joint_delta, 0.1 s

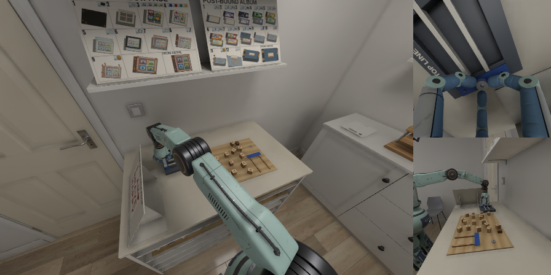R joints -17 68 40 -1 67 -104, 660 206 33, 0 1 -100, -52 86 1, 23, tips 0 -20 132, 17 10 133, -17 9 133. Torso joints 311. Base. Camera 47 177 722, 70 -29 -65, -39 -92 0

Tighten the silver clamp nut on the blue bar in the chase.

R500496508497494232501t500500500i500500500m501500500 B500500500
